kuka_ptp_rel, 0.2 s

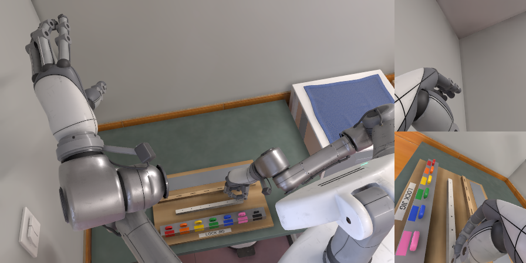R joints 30 62 -73 121 18 -41 55, 495 -195 33, -4 6 -100, 84 55 0, 0, tips 19 46 123, 20 57 123, 7 48 70, -11 45 62. L joints 83 10 15 137 17 -101 37, 504 146 853, 77 -62 -17, -35 -19 -92, 104, tips 9 10 133, 25 -112 135, 6 -113 135, -11 -113 131. Torso joints 811. Base. Camera -7 313 1235, 52 -39 -76, -66 -75 -8

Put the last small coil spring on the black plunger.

R: PTP_REL {A1 1.98, A2 1.07, A3 -1.70, A4 -0.92, A5 3.16, A6 3.90, A7 -3.64}
